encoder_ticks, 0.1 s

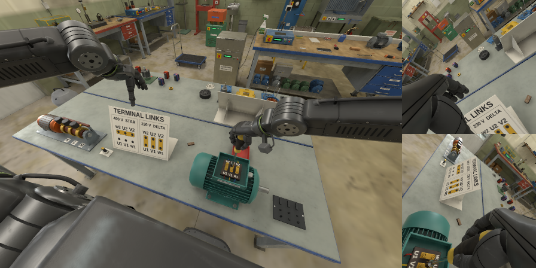R joints 115 32 -119 119 88 -36 22, 433 -8 412, 1 -7 -100, 40 91 -6, 21, tips 16 22 105, 17 53 105, 3 59 105, -10 49 101, -23 53 91. L joints 8 109 4 125 84 -64 53, 442 370 528, 0 0 -100, -98 -21 0, 81, tips 13 10 103, 18 -89 104, 3 -90 105, -11 -90 102, -24 -88 86. Torso joints 936. Base. Camera 125 27 802, 61 21 -77, 33 -94 0
3360,2414,699,3404,3045,1635,2296,21,16,22,105,17,53,105,3,59,105,-10,49,101,-23,53,91,2135,3291,2090,3465,2999,1323,2649,81,13,10,103,18,-89,104,3,-90,105,-11,-90,102,-24,-88,86,936,0,0,2048

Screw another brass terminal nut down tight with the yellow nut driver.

3215,2428,853,3290,3349,1493,1655,6,15,49,94,17,37,99,4,49,101,-10,48,101,-23,52,91,2135,3290,2088,3464,2998,1323,2648,81,13,10,103,18,-89,104,3,-90,105,-11,-90,102,-24,-88,86,937,0,0,2048
